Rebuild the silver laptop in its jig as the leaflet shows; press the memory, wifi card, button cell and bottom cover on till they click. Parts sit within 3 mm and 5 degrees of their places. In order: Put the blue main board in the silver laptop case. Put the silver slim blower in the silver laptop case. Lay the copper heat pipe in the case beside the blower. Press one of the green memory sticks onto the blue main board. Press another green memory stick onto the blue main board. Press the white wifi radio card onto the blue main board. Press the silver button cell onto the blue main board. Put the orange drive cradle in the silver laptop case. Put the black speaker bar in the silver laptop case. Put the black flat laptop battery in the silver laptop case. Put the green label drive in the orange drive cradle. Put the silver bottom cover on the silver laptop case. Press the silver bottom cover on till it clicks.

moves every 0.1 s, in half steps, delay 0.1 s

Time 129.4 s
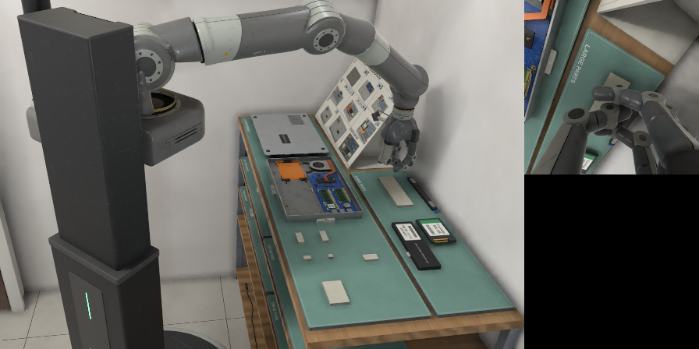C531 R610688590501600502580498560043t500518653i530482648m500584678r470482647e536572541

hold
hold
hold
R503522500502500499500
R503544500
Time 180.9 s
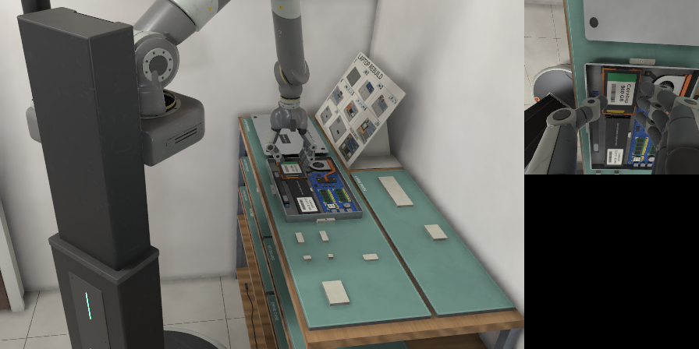C531 R529688601501600500599498516053t500481676i530557678m500557678r470557678e506530564

hold
Rt500492500i500509499m500509499r500509499
Rt500486503
Rt500486503i500509499m500509499r500509499
Rt500486503i500506500m500506500r500506500
Rt500486502r500504500
Rt500486501i500503500m500503500r500504500
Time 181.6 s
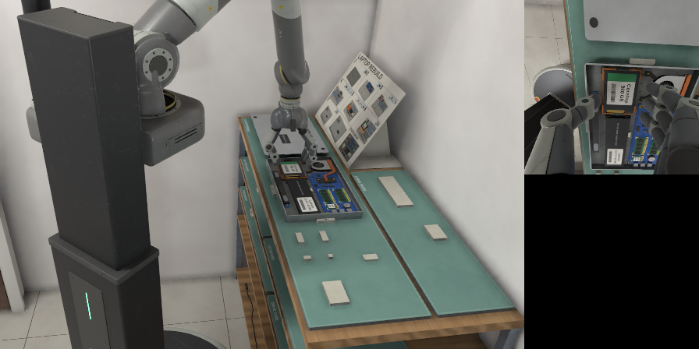C531 R529688601501600500599499516076t500468679i530566677m500567677r470567677e506530564

Rt500486501i500503500m500503500r500504500
Rt500486500i500503500m500503500
Rt500486499i500503500m500503500r500503500
Rt500486499i500503500m500503500r500503500
Rt500487499m500503500
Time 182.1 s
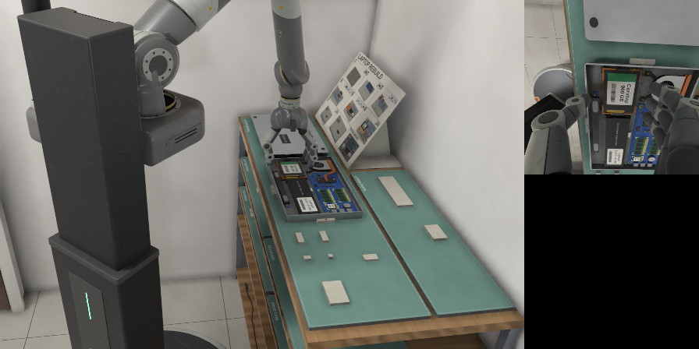C531 R529688601501600500599499516099t500448680i530571678m500571678r470572678e506530564

Ri500503500r500502500
R501498504502500499500t500493499m500503500r500502500
R502492524508500494500t500494500i500502500r500502500
R505486547516500487500i500502500m500502500r500502500
R506480567522500482500i500502500m500502500r500502500
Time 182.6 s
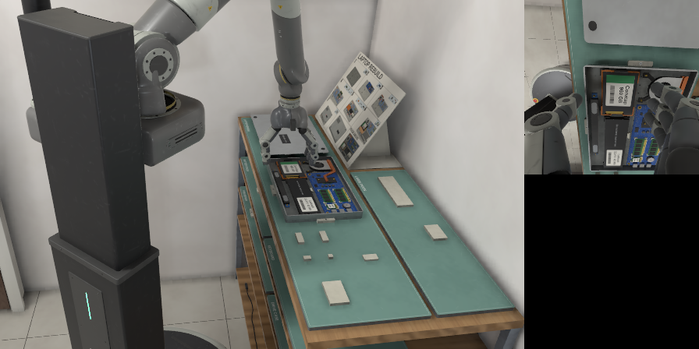C531 R530688603503600503599496516117t500435679i530574678m500575678r470575678e505530565

R508476581526498481500t500496500i500502500m500502500r500502500
R509476591525498483500t500496500i500502500m500502500r500502500
R512480595520500487500i500502500m500502500r500502500
R512486601514500492500t500496500i500502500m500502500r500502500
R512492601509500498500t500496500i500502500m500502500r500502500
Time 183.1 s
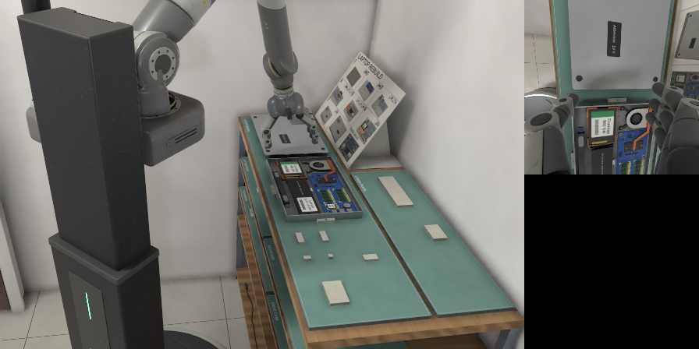C531 R532682626518596523597479514125t500429679i530577678m500578678r470577678e495528573

R512498601503500503500i500502500m500502500r500502500
R515502601497498505500t500496500i500502500m500502500r500502500
R513506602493498508500t500496500i500502500m500502500r500502500e529566523
R515510598493500511500i500502500m500502500r500502500e530578525
R516510580493500511500t500496499i500502500m500502500r500502500
